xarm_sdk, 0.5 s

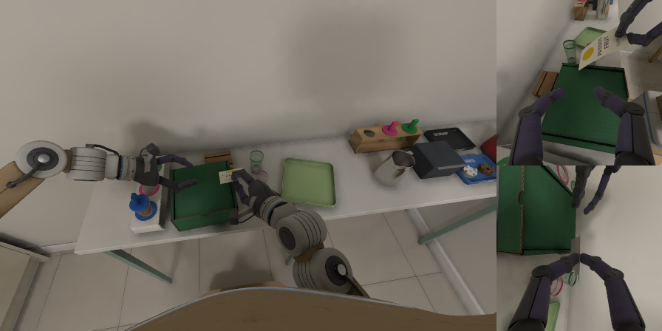R 389 -17 1038, 79 43 -43, 47 3 88, 0, tips 0 -6 145, 0 6 146. L 448 109 1009, 20 -79 -59, -97 -24 0, 44, tips 0 30 146, 0 -30 147. Base. Head -8 54. Camera 86 -7 1521, 58 -8 -81, -14 -99 0
right.set_servo_cartesian([388.7, -16.8, 1038.3, 116.1, -10.2, 113.8])
right.set_gripper_position(0)
right.move_thumb(0.0, -6.0, 144.9)
right.move_index(0.0, 6.4, 145.9)
left.set_servo_cartesian([448.4, 108.8, 1009.2, 179.8, -54.1, -75.9])
left.set_gripper_position(293)
left.move_thumb(0.0, 30.4, 146.0)
left.move_index(0.0, -29.7, 146.7)
base.move(0.0, 0.0, 0.0)
head.move(-7.9, 54.0)

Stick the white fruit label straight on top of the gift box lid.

right.set_servo_cartesian([389.6, -16.1, 1038.1, 116.1, -10.3, 113.8])
right.move_thumb(0.0, 0.4, 142.0)
right.move_index(0.0, -3.6, 141.8)
left.set_servo_cartesian([449.3, 109.2, 1008.6, 179.8, -54.1, -75.8])
left.set_gripper_position(290)
left.move_thumb(0.0, 30.1, 145.3)
left.move_index(0.0, -29.7, 146.9)
base.move(1.5, 93.2, 0.1)
